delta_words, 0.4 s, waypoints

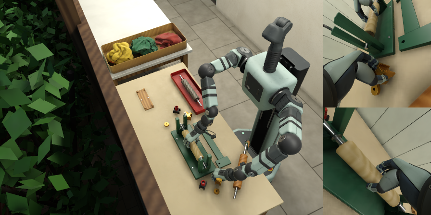R 57 1409 820, -1 100 0, -92 0 -39, 39, tips 13 13 105, 18 65 106, 4 65 106, -10 65 102. L 190 1443 618, -3 100 0, 88 3 -47, 27, tips 13 -14 104, 17 -54 106, 4 -54 106, -11 -53 102. Base. Camera 1487, -7 78 62, 100 9 0

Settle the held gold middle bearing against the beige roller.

R right 1 up 10 tipaway 0 open 5t500497500i500503500m500503500r500503500 L up 1 tipaway 0 close 15t499469491i501514496m500510496r501505498 B500500500
